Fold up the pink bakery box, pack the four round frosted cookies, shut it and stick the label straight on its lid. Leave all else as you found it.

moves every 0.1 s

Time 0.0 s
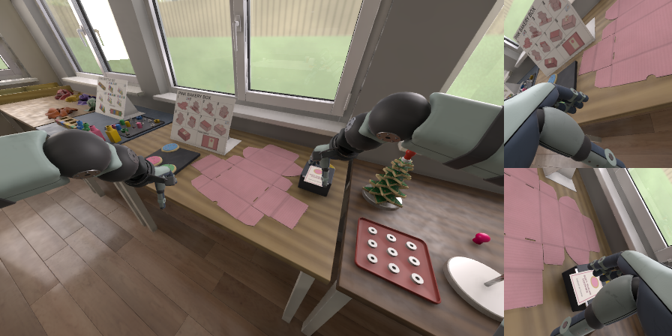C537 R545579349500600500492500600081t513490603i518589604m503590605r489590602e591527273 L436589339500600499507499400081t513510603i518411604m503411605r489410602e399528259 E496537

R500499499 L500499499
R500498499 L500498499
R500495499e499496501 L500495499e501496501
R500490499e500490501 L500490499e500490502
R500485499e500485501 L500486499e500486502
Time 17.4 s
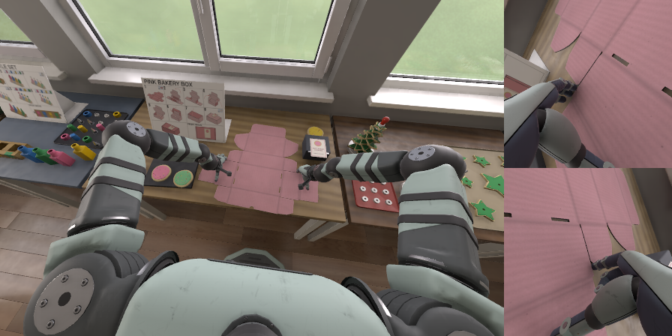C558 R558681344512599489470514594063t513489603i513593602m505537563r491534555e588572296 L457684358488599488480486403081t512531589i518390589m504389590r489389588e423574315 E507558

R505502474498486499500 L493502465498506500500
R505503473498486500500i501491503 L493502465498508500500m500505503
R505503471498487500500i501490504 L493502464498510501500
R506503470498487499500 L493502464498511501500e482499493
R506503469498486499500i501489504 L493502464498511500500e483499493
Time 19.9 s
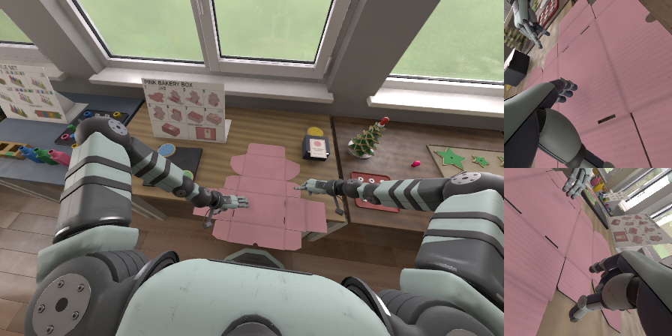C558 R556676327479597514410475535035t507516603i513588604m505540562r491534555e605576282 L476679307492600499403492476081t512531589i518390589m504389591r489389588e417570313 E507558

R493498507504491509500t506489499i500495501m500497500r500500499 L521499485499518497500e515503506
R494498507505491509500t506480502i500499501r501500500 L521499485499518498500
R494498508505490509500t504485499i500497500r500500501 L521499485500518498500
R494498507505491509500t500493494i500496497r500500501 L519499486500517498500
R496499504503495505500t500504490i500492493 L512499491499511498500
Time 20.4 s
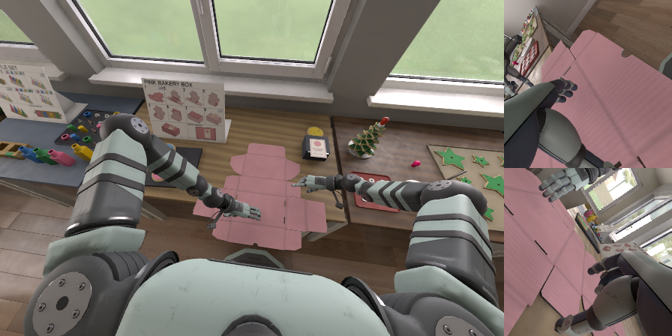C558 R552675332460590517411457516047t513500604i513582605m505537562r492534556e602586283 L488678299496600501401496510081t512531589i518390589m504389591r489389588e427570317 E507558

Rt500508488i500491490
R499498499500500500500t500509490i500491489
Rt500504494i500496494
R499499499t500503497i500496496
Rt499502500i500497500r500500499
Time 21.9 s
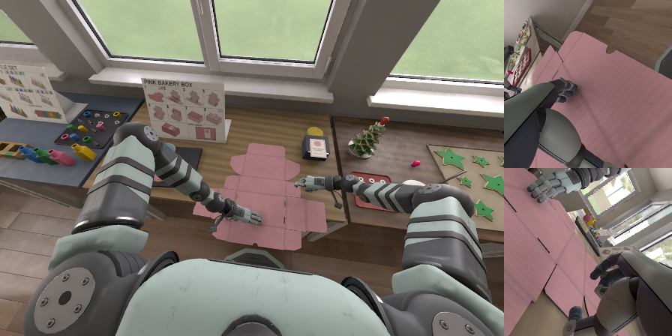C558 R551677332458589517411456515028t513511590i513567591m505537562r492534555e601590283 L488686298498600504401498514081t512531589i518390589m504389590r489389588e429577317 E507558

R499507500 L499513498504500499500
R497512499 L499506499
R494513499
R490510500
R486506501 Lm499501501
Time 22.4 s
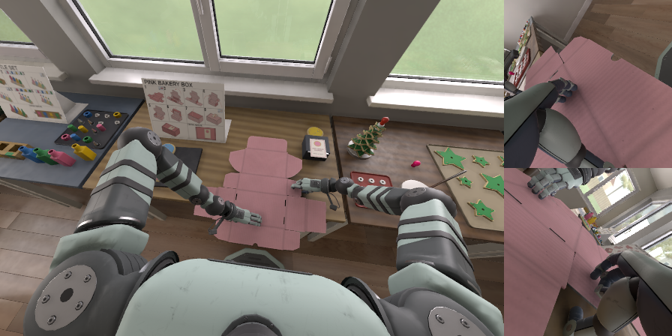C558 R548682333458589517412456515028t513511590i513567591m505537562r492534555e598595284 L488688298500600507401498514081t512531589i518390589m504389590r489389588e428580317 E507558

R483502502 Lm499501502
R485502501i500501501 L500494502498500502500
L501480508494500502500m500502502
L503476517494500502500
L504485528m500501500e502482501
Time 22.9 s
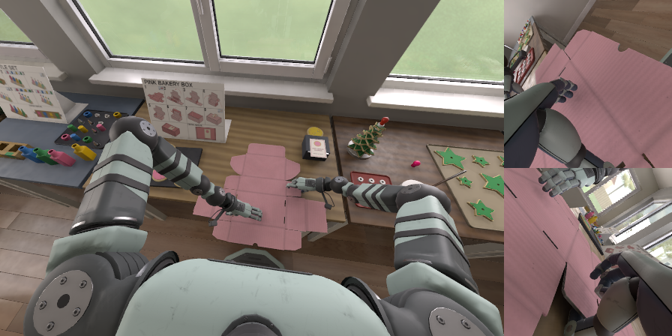C558 R544682334459590517411457515029t513511590i513568592m505537562r492534555e596595286 L488681303498600501401497514081t512531589i518390589m503390592r489389588e429573317 E507558

L505494535m500499499
L505497538499499500500
Rt501500500 L504503535
L504511529500500500500
L503517519
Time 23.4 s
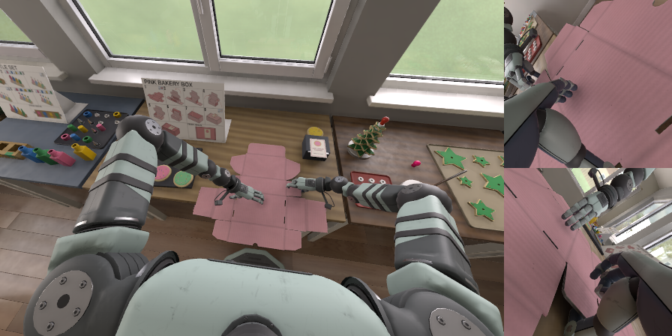C558 R544682333459590517411457515029t513511591i513568592m505537562r492534555e596594286 L491683321497600500401497514081t512531589i518390589m503389591r489389588e433573318 E507558

L501519508
L499515501
Lm499503503
Lm499504504
Li499502502m499505505
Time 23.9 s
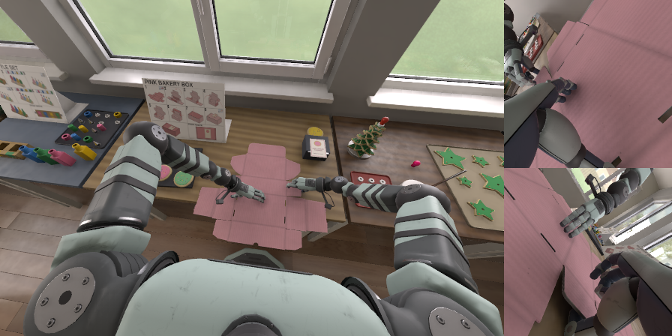C558 R544682334459590517411457515029t512511591i513568592m505537562r492534555e596595287 L492686323500600500401500514081t512532588i518389589m504386587r489389587e434577319 E507558

Rt502501500 Lm498505506
R497496500500500502500 Lm498506506
R495485502501500503500 Lm498506506
R490477504501500505500 Lm498507506
R485476504501500505500 Lt500499501i499502501m497507506
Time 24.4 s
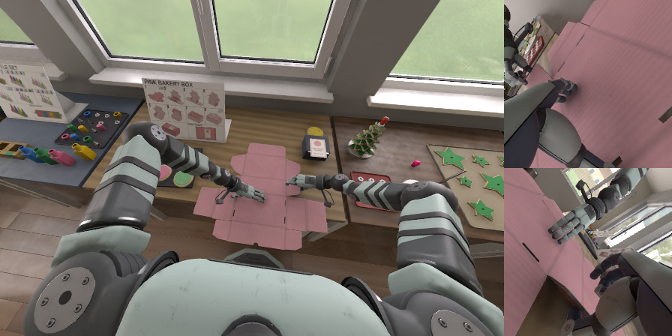C558 R541676335455587518413452515029t515511591i513568592m505537562r492534555e597592287 L492686323501600500401501514081t513532588i518389590m504387589r489389587e433577318 E507558

R481480503501500504500t499501499 Lm497508506
R477485503 Li499502501m497508507
R474490504 Lm497509507
R473494504t498501500
R473499504 Lm497510507
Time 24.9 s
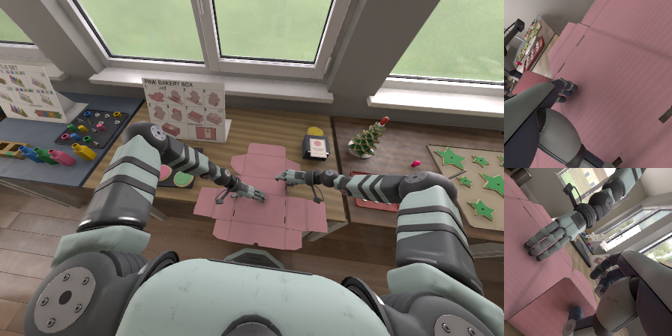C558 R528670337453586519415450515028t513512590i513568592m505537562r492534555e595587290 L492686323502600500401501515081t513532588i518390590m504387589r489389587e433577318 E507558

R473505503
R475511503499500499500e485511507
R478516503499500496500e484511507 Lm497511507
R482520503499500492500t499500500 Lt500499502
R486523502499500490500 Lm497512508
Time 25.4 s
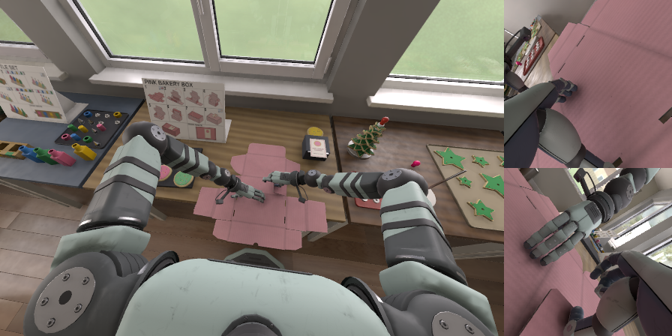C558 R516678338460590517411457515028t512512591i513568592m505537562r492534555e586591295 L492686323502600500401502515081t513532589i518390590m504387590r489389587e433577318 E507558

R491519502499500492500t500499500
R496510501
R504498498499500497500 Lm497513507
R514483497498500495500t501498500 Li500500501
R524473498498500491500
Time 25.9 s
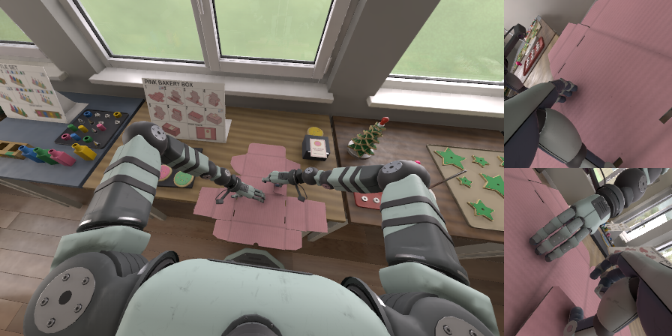C558 R519676338470594515407468516029t512511590i513568592m505537562r492534555e584586297 L492686323502600500401502515081t513531589i517390590m504388590r489389587e434577318 E507558

R531477496498500488500 Lm497514508
R533485495498500486500
R532492495497500485500t500501500 Lt500499501
R526489497497500485500e501471498 Lm497514508
R518479498498500487500e499467497 Lm497515508
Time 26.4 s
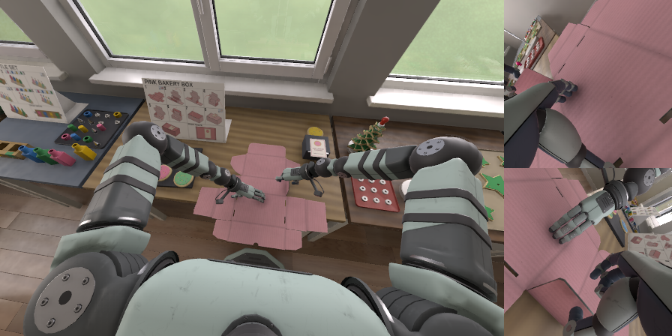C558 R535668336496599511402494517028t513511591i513568592m505537562r492534555e587566297 L492686323502600500401502515081t513531589i517390590m504388590r489389587e433577318 E507558

R510478499498500491500 Li500500499
R504489499
Lm497516508
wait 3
Lt500498501m497516508
R500500501 Lm497517508
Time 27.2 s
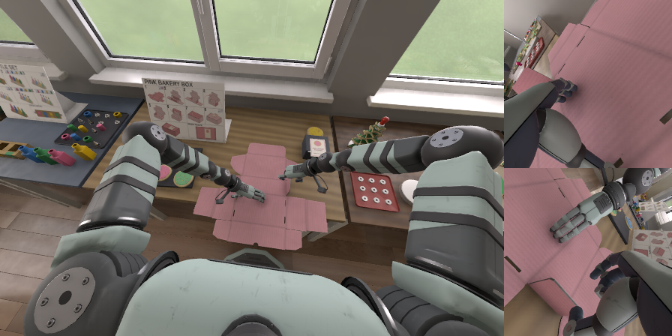C558 R537663336501600510401500517028t513512591i513568592m505537562r492534555e587559296 L492686323502600500401502515081t513531589i517390590m504388590r489389587e433577318 E507558

hold
hold
hold
R507498479500505505500
R513496457499509510500 Lm497517508
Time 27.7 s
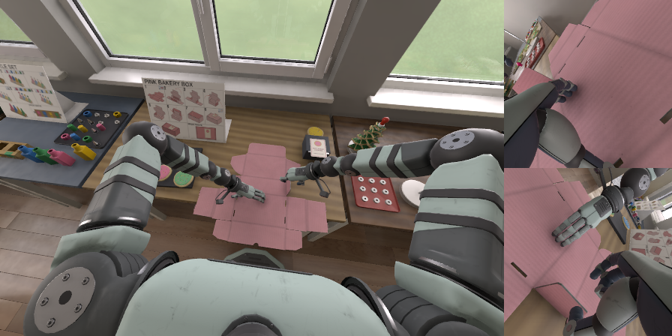C558 R539663329497600509402495521028t513512591i513568592m505537562r492534555e590558294 L493686322502600500401502515081t513532588i517390590m504388590r489389587e434577318 E507558

R516495449499511512500 Lm496518508
R515495449499511512500 Lt499498502
R514495450498511513500
R513496450498511513500e538512454 Lm497517508
R513497449498511512500e535515448
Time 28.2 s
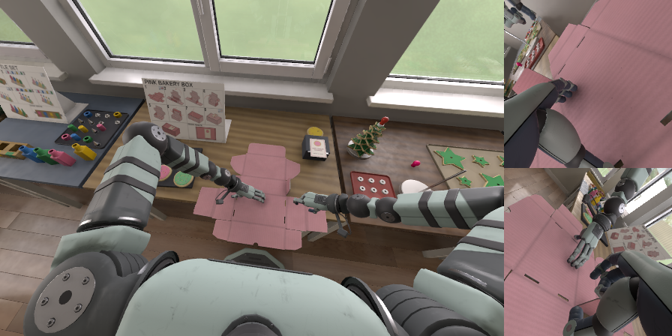C558 R546660302476597510413474542028t513512591i513568592m505537562r492534555e612562273 L492686323502600500401502515081t512531588i517390590m503389590r489389587e433578318 E507558

R509498450499511512500e529515448
R494501457500512512500e520524458
R479506466501512512500 Lt500498503
R471509475502512510500
R468510482502511508500 Lm498517509
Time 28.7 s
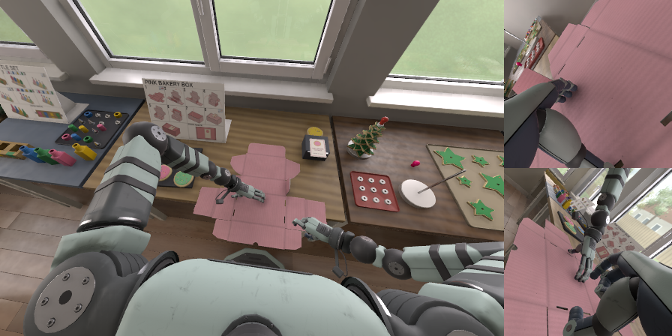C558 R538661284460590519432457559028t513512591i513568592m505537562r492534555e621577256 L492686323502600500401502515081t512531589i517390590m503389590r489389587e433577319 E507558

R467510484502511508500
R466510484502511508500
R465510483502511508500 Lt500498502
R463513482503512508500
R461517481503513509500 Lm497518509
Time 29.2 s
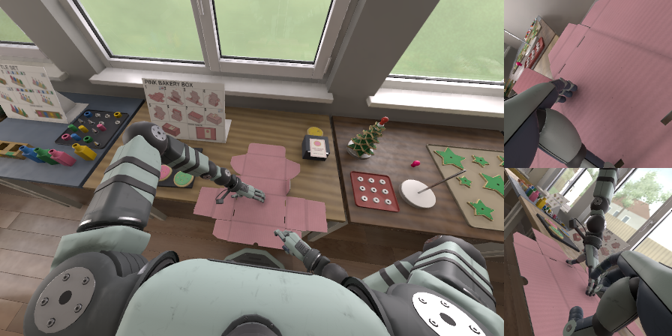C558 R520667275453582532453446570028t513512591i513568592m505537562r492534555e610607260 L492686323502600500401502515081t513531589i517390590m503389590r489389587e433577319 E507558

R466527486502511508500e464559477
R477539495501507504500e474541470
R488542500500503501500e482525478
R495534502e486516490 Lt500498501
R498521506
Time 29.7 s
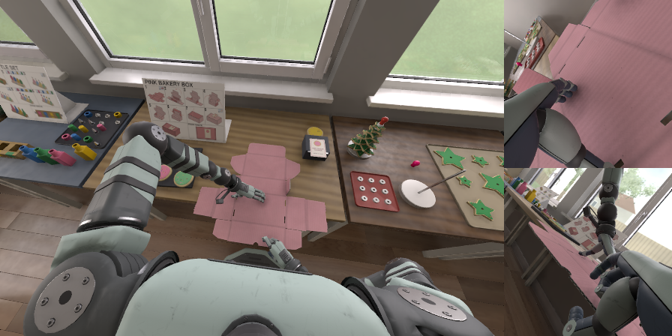C558 R511685274451579537463442573028t513512591i513568592m505537562r492534555e596628250 L493686323502600501401502515081t513531589i517390590m503389591r489389587e433577319 E507558

R501508512
R502501516
R503500517 Lm498519508
R502496512
R501489505 Lt500498502
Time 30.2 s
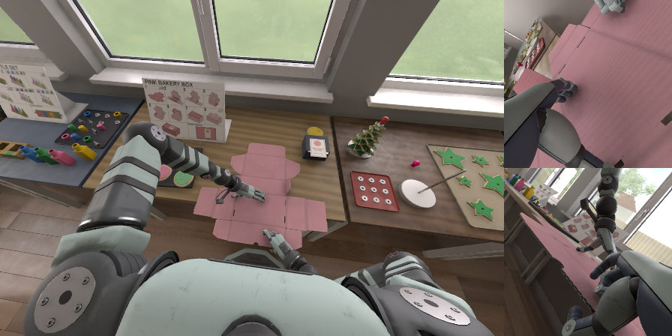C558 R511685280451579537462443573028t514511591i513568592m505537562r492534555e596627253 L493686323502600500401502515081t513531588i517390590m503389591r489389587e433577319 E507558

R501480504t499500500 Lm498518508
R501473506
R501470510 Lt500497503
R502470516t498500500
R503473521
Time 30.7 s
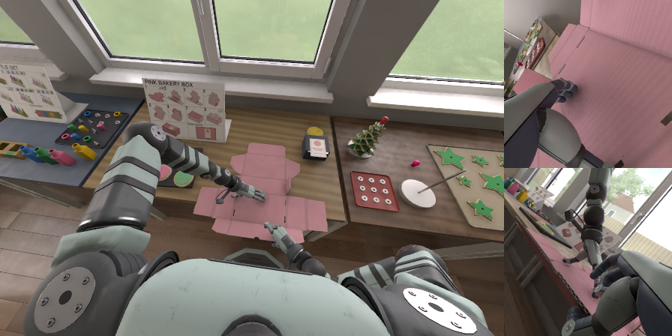C558 R512672285452579537462443573029t514510591i513568592m505537562r492534555e601621257 L493685323502600500401502515081t513531589i517390590m503390591r489389587e433577319 E507558

R503477525
R503482528t498501499
R504488532 Lm499518508
R505494534t497502499
R505500534
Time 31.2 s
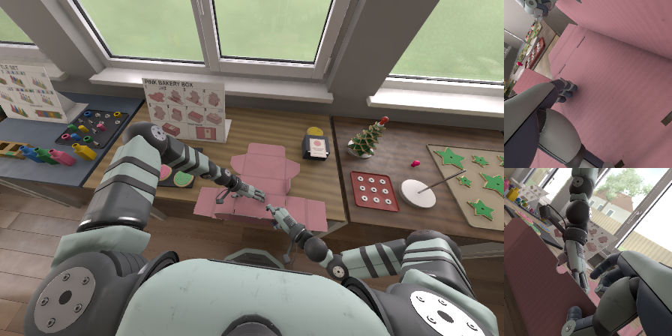C558 R514665300451579537462443573030t514510591i513568592m505537562r492534555e605612264 L493686323502600501401502515081t513531589i517390590m503389591r489389587e433577319 E507558

R505506532
R505511531t497502499
R504517528t497502499
R503522523 Lm499517508
R503524519
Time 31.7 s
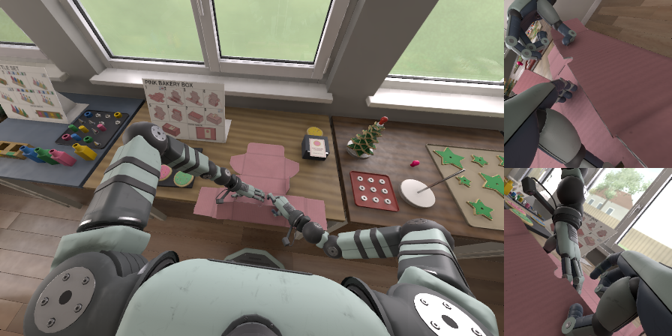C557 R516671313450579536463443573026t516513590i513568592m505537562r492534555e602610272 L492686325502600501401502514081t512531589i517390590m501390591r489389587e433578320 E507558

R502526517t495499500
R500526516 Lt502498502
R499502505499500500500t491496501i500499499 L499503505499500500500 B500500500
R498502506t490494502 Lm503514507
R498505507t489494501 Lm503510505
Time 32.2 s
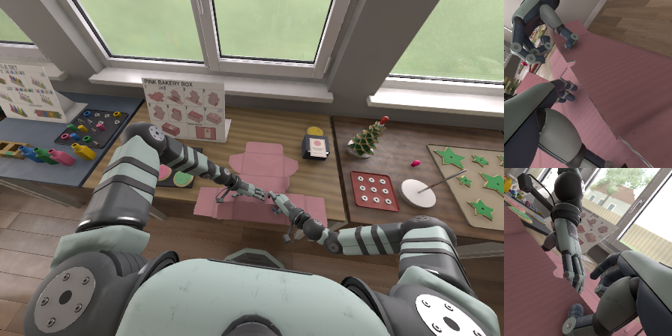C558 R516671313450580534463445575027t514513590i513567591m505537562r492534555e603608271 L493685324505600501401504513081t515531589i517390590m502396594r489389588e432577318 E507558

Rt492496500 Lm503508503
Rt492496500 Lt497498501m503506503
Rt492495500 Lm503505502
R502505499t492492500i499503501 L497506498m504503501
R501497490503498498500t490488503i499506505 L497512498499501506500t499499500m504502501
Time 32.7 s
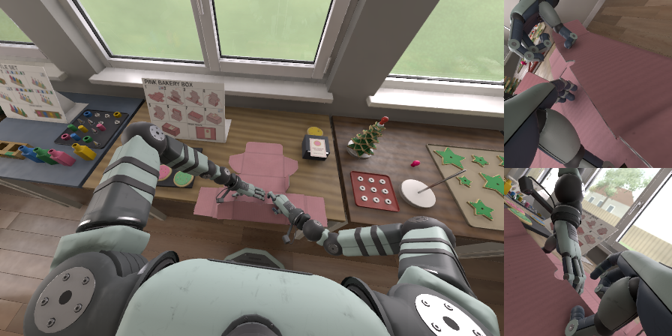C558 R516670313450579535463444574028t510512591i513569592m505537562r492534555e603608271 L493685325504600501401504513081t514530589i517390590m503395593r489389588e433577319 E507558

R501490479505497497500t492481507i500508508 L498516498499501509500t499500500m503501501
R498491473504499499500t494477508i500510511 L497516495500501509500t498500500m502500503
R496496472502502500500t495482506i500510510 L497515493500502508500t497500500m501499504
R496499473t500489502 L497515492499503507500
R496500474500501500500t505495500i501506500 L497515491t497500500m502498505
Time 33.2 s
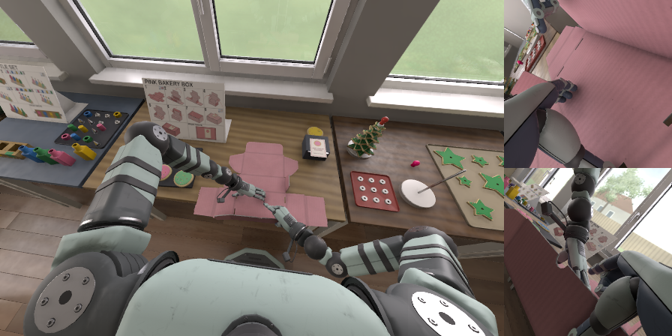C558 R515667299452579538462442572062t503486600i512584605m505537562r492534555e604611266 L494686325502600501401502514081t514531589i517390589m503392589r489389588e435577319 E507558

R495500473t509501502i501505499e498513485 L497514490499504508500m503498505
R494500476t508503502 L496514490t499499501m503501506
R497500486t505504502 Lt499499501m504504507
R499500495 Lt499499501i503500501
Lt499499501m504510508
hold
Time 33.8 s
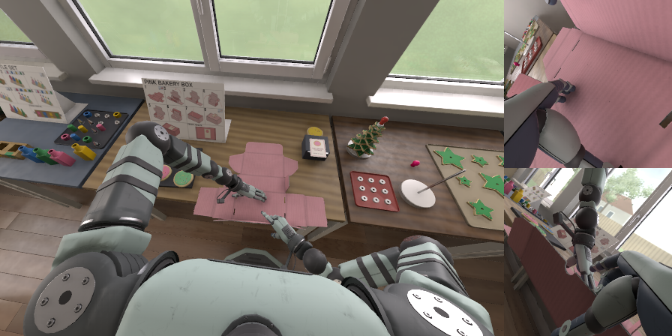C558 R513667291452579538462442572061t512490603i513589604m505537562r492534555e603616261 L493686323500600501401500516081t512531588i515389589m503382588r489389587e435577319 E507558

Li505501502m503512509
Li505502502m503514509
Li506502501m503515509
Li506502501m503516509
Lt500499502m503517510
Li506501502m502518509
Li506501502m502519509
Lm502521509
L495513492m502521509
Lm502522509
Li507501501m502522509
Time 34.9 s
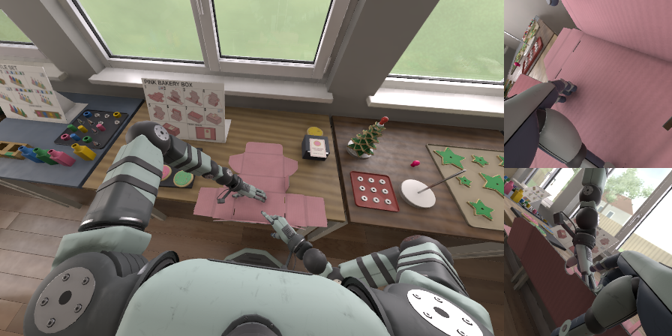C558 R512667291452579538462442572061t513490603i513589604m505537562r492534555e603616261 L494686323501600501401501516081t513532589i517391590m504387589r489389587e435577319 E507558

hold
Lt500498502m501522510
Lm501522510
Lm501523510
Li507500500
Lm500524510
Lt499498502
Lm500525510
Li505500500
hold
Li503500500m502525511
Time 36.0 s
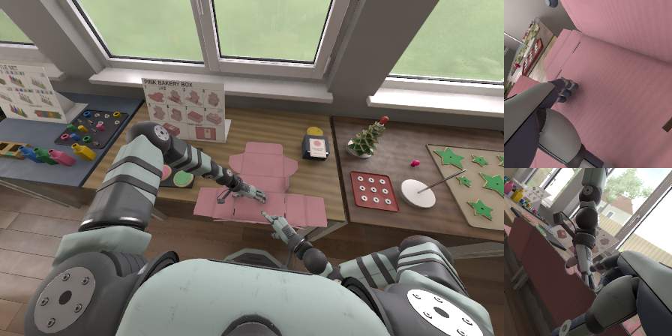C558 R512667291452579538462442572061t513490603i513589604m505537562r492534555e603616261 L494686323501600501401501516081t512532588i521390590m502388589r489389587e435577319 E507558

Lm502526511
Lt501498502
Li501500500
Lt501498503m502527512
Li500500501
Lt501497503i499501501m503527512
Lm503527511
Li499501500
Li499500500
Li498500500m504527511
hold
hold
Li498500500
hold
hold
Lm505528511
Lm505528510
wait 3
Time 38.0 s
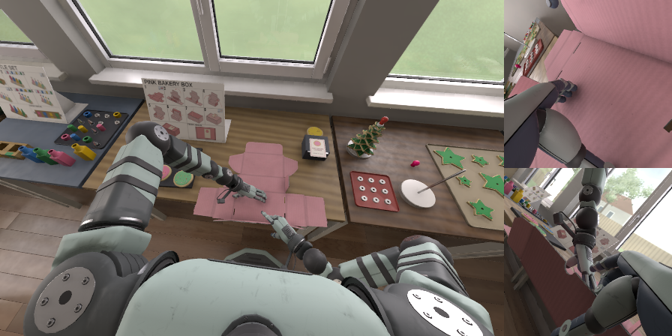C558 R512667291452579538462442572061t513490603i513589604m505537562r492534555e603616261 L494686323502600501401502517081t513531589i517390590m503389590r489389587e435577319 E507558

Li500501500
hold
hold
Lm505527510
Li500499500
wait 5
R507499498502493498500
R515499495504485496500
R519499495504483496500
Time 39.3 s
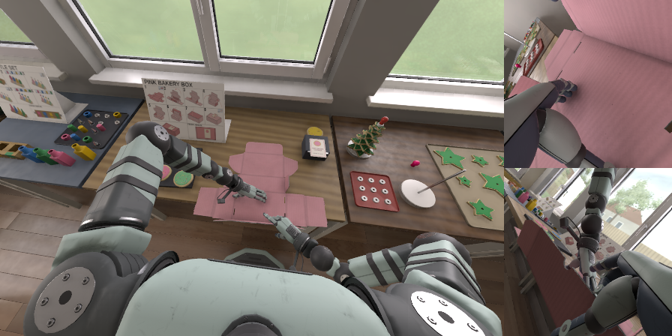C558 R516667290450579535450441563061t513490603i513589604m505537562r492534555e607610262 L494686323502600501401502516081t513531589i517390590m503389590r489389587e435577319 E507558

R519499495503483496500
R519498495503482495500
R518498495503482495500 Lt500496503
R518498495503483495500
R518498495503483495500
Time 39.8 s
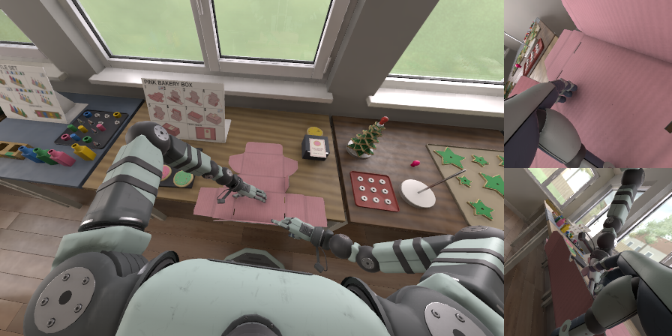C558 R525666287447581524430442542061t513490603i513589604m505537562r492534555e615593262 L494686323502600501401502516081t513531589i517390590m503389590r489389587e435577319 E507558

R516499495503483494500
R513501496501485491500
R507503499498491487500e502481505 Lm505526510
R500506501496495484500e499487508
R496508501495498483500e494490516
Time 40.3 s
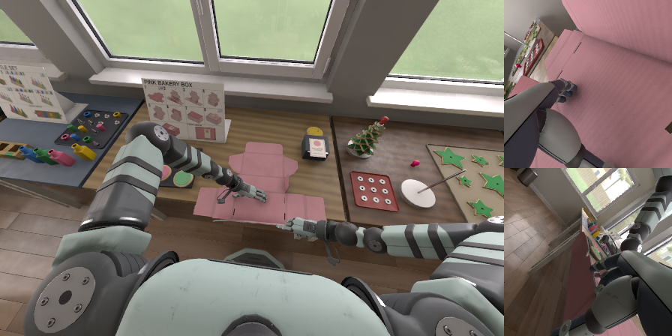C558 R531668285462592512411461525061t513490603i513590603m505537562r492534555e617583264 L494686323502600501401502516081t513531588i517390590m503389590r489389587e434577319 E507558

R495508501495500482500
R495510503495501481500
R493509504495499483500
R498506507497493488500 Lm505525511
R502506511498487493500 Lt500496504
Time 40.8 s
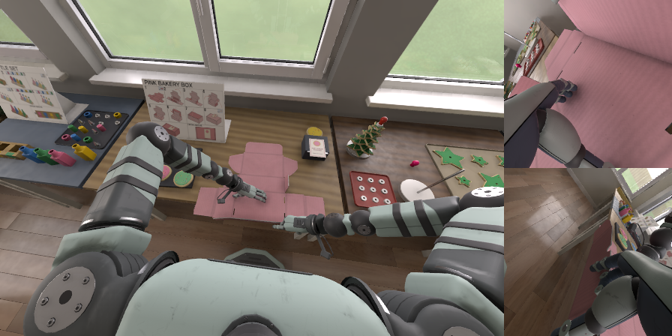C558 R530670287487599505403486519060t513490603i513589604m505536561r492533553e610577277 L494686324502600501401502516081t513531589i517390590m503389590r489389587e435578319 E507558

R504505514498484495500m500501501
R504504514498483496500m500501502
R501503511498482497500r500500503
R498502509499482497500r500500504
R494500509499482497500
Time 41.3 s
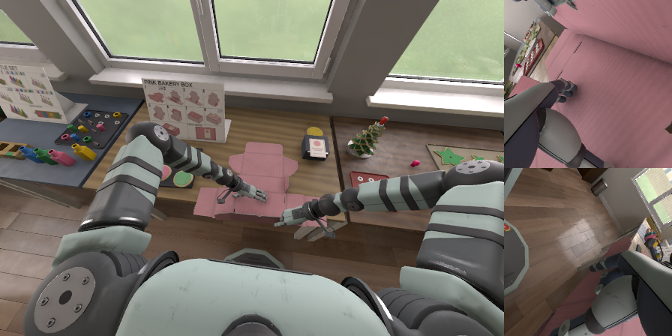C558 R532671292493600501401493487061t514489603i513589604m505536562r492533556e602570286 L494686323502600501401502516081t513531589i517389590m504389591r489389587e434577319 E507558

R490499509500482498500r500501502 Lm504525510
R483499510500482498500
R476498510500482498500t497501500
R467498511501485499500t492502500r499502502e468502521 Lm504523510
R461498511501489500500t490502500m500500502e468504519 Lt501497502m504518509
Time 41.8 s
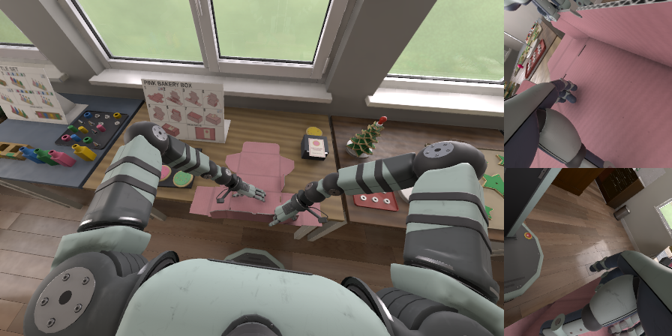C557 R524671296496600499407496464061t525489602i513589604m506537562r494531552e589568296 L493685324503600502401503516081t513529591i517389590m504408593r489389587e433577319 E507558

R458499509501495500500t487501500e470505517 Lm504508508
R457499507501500501500t484500500m499499503r497504506e476508513 Lt500499500m504495507
R460499504501506502500t483501500r497505507 Lt500501499m504483507
R462499502501510502500t482503500 Lt499502498m503472506
R466500500500511502500t482506500r497506507 L495517492498502506500t500503498m503461506
